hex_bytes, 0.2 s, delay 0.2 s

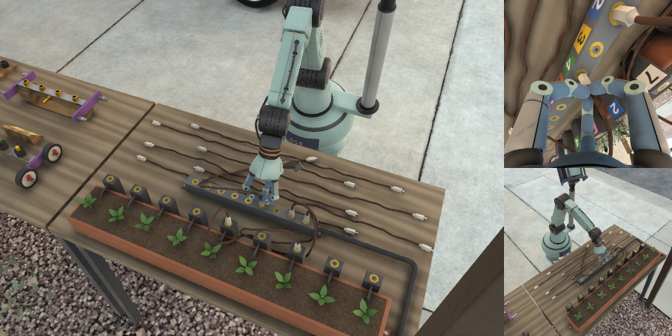R -6 980 699, -16 92 -35, -38 -38 -84, 2, tips 0 -6 130, 9 4 134, -10 4 133. Base. Camera 1908, -3 77 64, 100 3 0

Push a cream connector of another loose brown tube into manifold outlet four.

8077EB832800800800FFF800800800800800800800800800800800800
